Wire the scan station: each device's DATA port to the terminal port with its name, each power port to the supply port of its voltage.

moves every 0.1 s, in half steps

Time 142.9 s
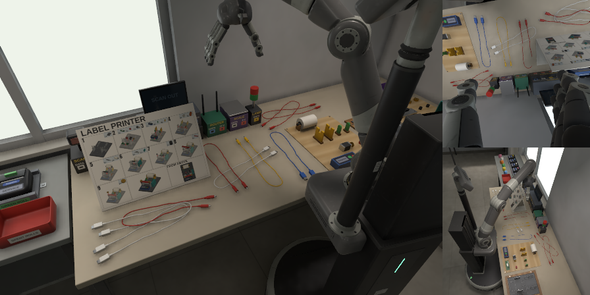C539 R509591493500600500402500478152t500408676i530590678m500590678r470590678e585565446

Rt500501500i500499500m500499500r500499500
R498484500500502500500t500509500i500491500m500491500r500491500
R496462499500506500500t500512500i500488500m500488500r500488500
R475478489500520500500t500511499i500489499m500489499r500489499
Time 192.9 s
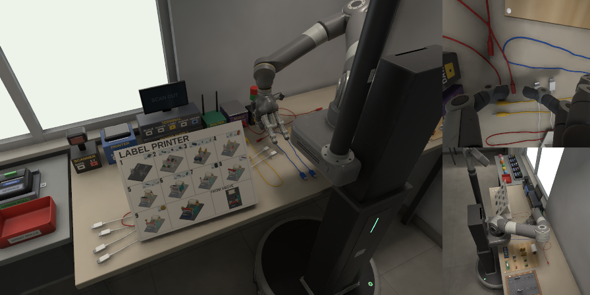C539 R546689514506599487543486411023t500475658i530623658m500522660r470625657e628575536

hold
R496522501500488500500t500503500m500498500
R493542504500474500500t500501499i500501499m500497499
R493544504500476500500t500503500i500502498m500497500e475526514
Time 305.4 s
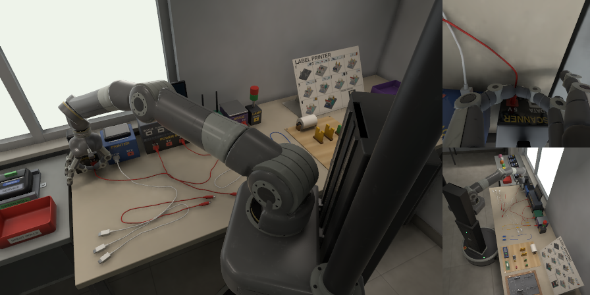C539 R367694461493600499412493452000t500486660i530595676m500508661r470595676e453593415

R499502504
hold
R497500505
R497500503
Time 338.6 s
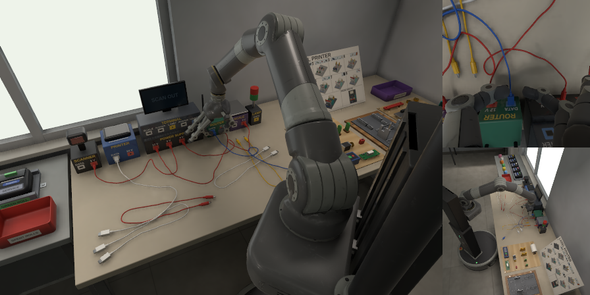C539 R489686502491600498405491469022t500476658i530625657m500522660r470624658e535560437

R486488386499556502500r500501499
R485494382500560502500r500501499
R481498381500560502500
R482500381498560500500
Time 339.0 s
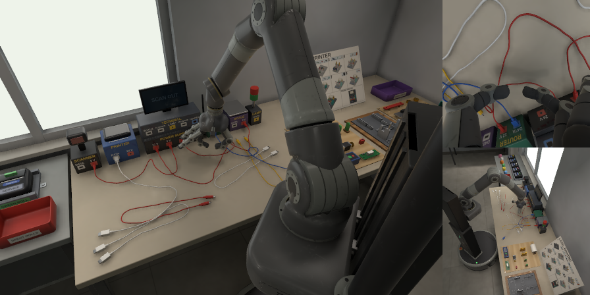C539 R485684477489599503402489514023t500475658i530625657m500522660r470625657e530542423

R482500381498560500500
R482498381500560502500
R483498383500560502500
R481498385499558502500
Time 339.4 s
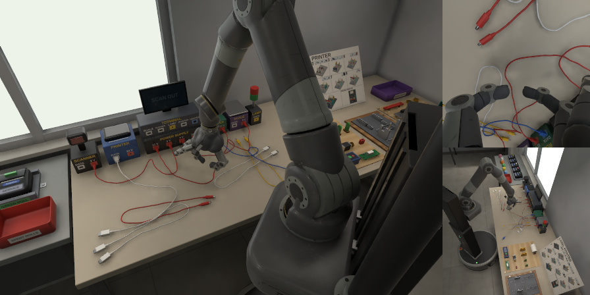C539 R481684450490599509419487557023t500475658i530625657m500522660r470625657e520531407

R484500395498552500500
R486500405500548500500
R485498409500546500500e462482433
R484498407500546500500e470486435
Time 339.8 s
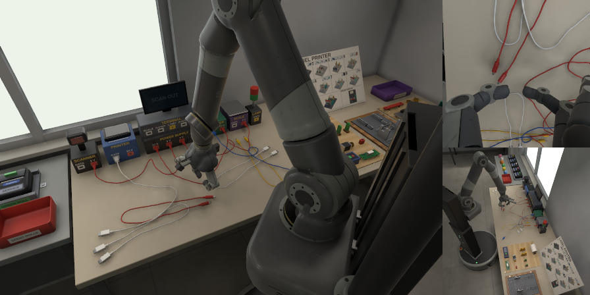C539 R478684429493599512446486583023t500475658i530625657m500522660r470625657e510526391

R487500409500548502500e470490433
R487516427499542502500
R491534453498532500500
R497530480500518498500
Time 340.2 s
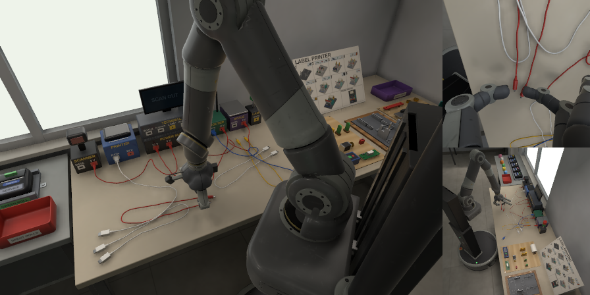C539 R476688415496599513471486595023t500475658i530625657m500522660r470625657e501526380

R499510494
hold
hold
hold
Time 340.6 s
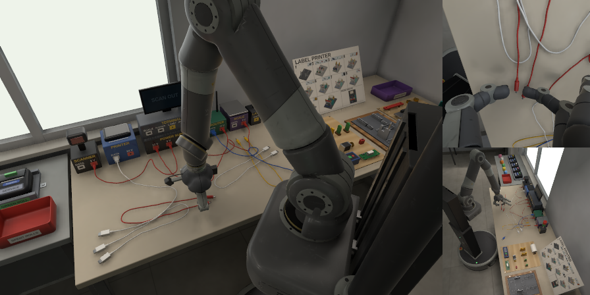C539 R476689415497599514472486595023t500475658i530625657m500522660r470625657e499527379

hold
R495524505t500501500m500499500
R490544509499502502500t500503499i500497503m500496498r500497503
R490546509t500501500i500499500m500499500r500499500
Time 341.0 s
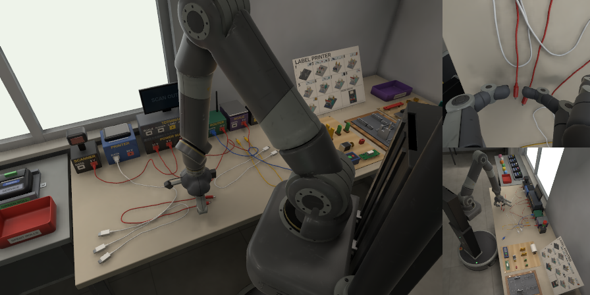C539 R474695416496599513473486595020t500477657i530624658m500520659r470624658e495531383

R494536508t500502500i500498501m500497499r500498501
R497528505t500502501i500501499m500498501r500501499
R499524502t500501500m500498500r500503497
R500514502t500503499i500502498m500495498r500502498
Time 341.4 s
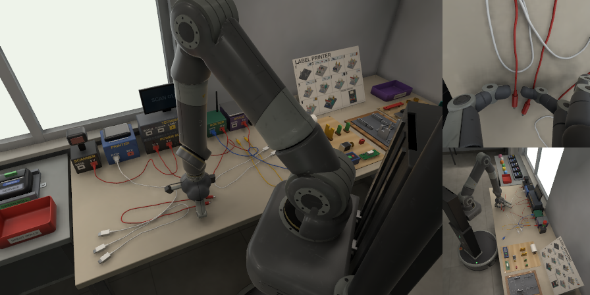C539 R474701417496599513473487595016t500478657i530621660m500518660r470621661e491537388

Rt500501500i500504497m500499500r500504496
Rt500502500i500502498m500497499r500503497
Rt500504498i500499501m500495498r500500499
Rt500504499i500494505r500496503
Rt500505499i500492506m500494498r500494505
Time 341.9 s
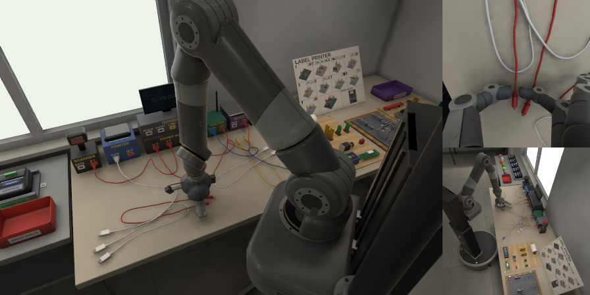C539 R474701417496599513473486595007t500482656i530619662m500513657r470615665e491537388

Rt500504499i500492506m500495499r500495503
Rt500503501i500509492m500499503r500512490
Rt500503502m500499504
Rt500503502m500499503
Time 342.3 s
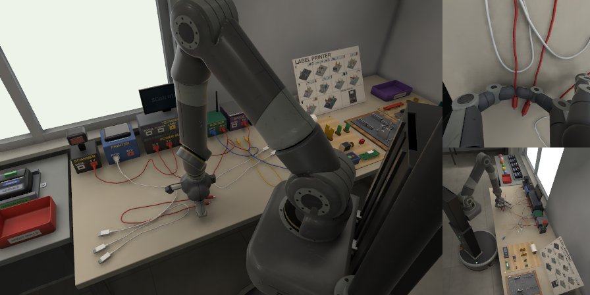C539 R474701417496599513473486595001t500485657i530620661m500510659r470620661e490537388

Rt500504501m500497501
Rt500502500m500499500r500502498
Rt500501499i500499501m500497498r500499500
Rt500503498i500493506m500494497r500494505
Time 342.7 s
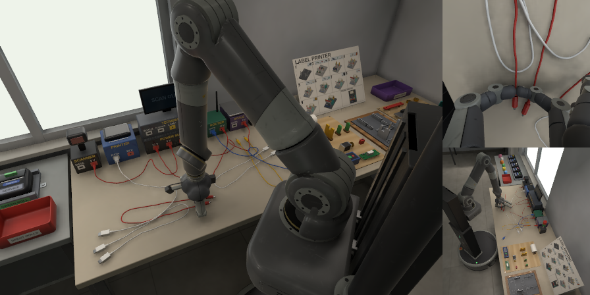C539 R474701417496599513473486595000t500487658i530625657m500509661r470624658e491537388

Rm500494497r500492506
Ri500492506r500493506
Ri500492506m500494497r500492506
Rt500504498i500492506r500492505
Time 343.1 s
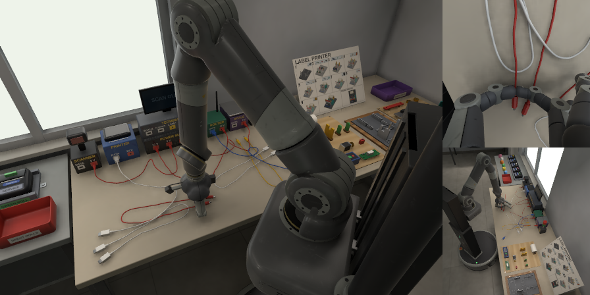C539 R474701417496599513473486595000t500487658i530615664m500508660r470615664e491537388

Ri500492505m500493496r500492505
R500484502500498500500i500492505r500492505
R499458504500492500500i500492505r500492505
R501448522502480501500t500505497i500492505r500492505
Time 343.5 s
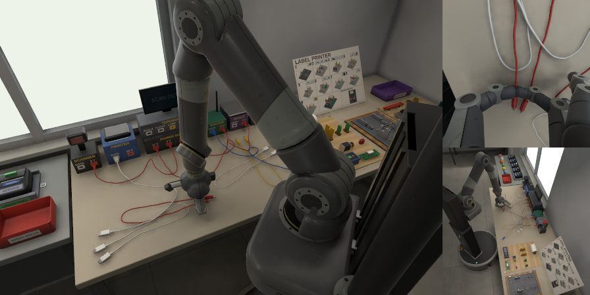C539 R473697418495599513470486594000t500488658i530606671m500508660r470605671e494534386

R504464551503462503500i500492505m500492495r500492504
R504480571501450504500i500494503m500491495r500492504e562492564
R504488577500448502500e561502570
R503490575501448504500e561508570
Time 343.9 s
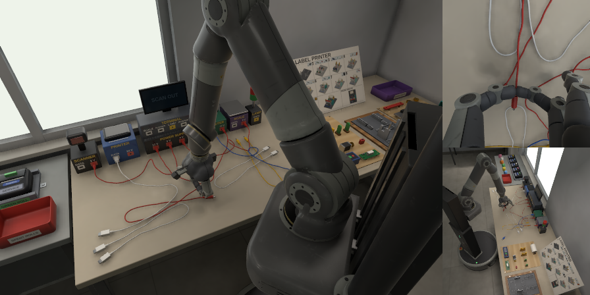C539 R474691431489599512441484579000t500488658i530598675m500508660r470596675e507531397

R505492575501450504500i500498501
R505492583503446505500i500497501
R504492587503442505500e569522568
R504492589501440506500e568528564
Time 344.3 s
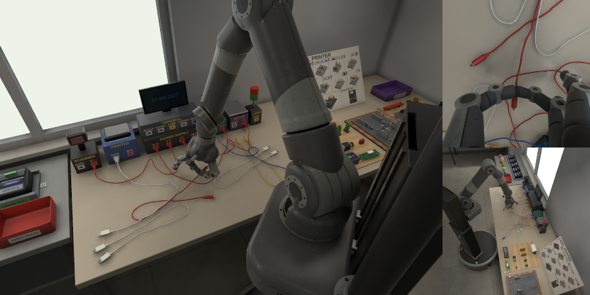C539 R475689449482598508414481548000t500488658i530595676m500508660r470595676e521534411

R502492590501440506500e573536567
R504490598503436505500
R506490603503432505500
R503496600503434505500
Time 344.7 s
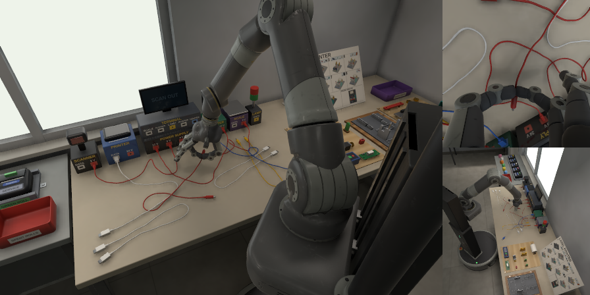C539 R476687470477597499403477501000t500488658i530594676m500507660r470595676e536544426

R498502597503438505500
R492512580501452504500
R489520558500474502500
R486524544502486501500
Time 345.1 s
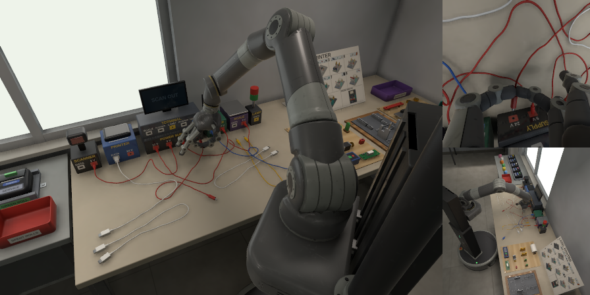C539 R475689488476597490409474467000t500488658i530594676m500507660r470595676e541559437

R484526539502490501500
R484530539500490502500
R482532537500490502500
R487524526
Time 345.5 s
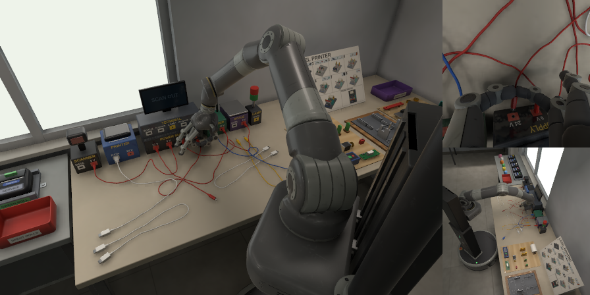C539 R471696496476596488412473460000t500488658i530594676m500507660r470595676e538571442

R496510511502498500500
hold
hold
hold
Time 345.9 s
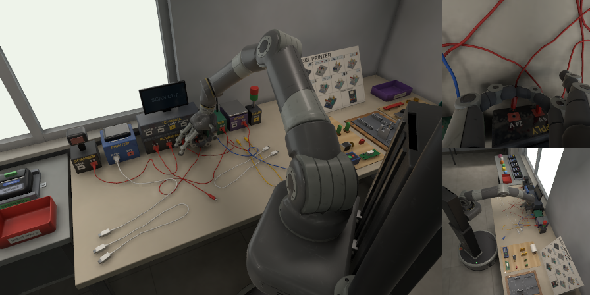C539 R471697498476597489413474459000t500488658i530594676m500507660r470595676e537572443

hold
R498498500
R497496503
R497496503
R497494505
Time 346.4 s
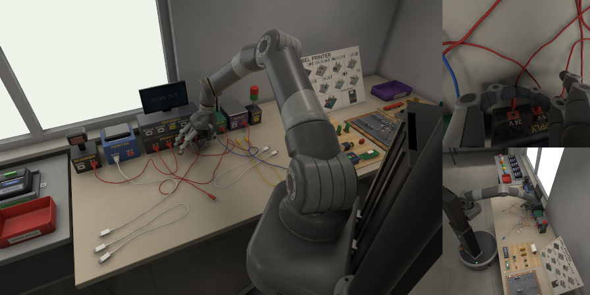C539 R470697498476597489413474459000t500488658i530594676m500507660r470595676e537572443

R497494505
R497494505
R495496505
R495500505
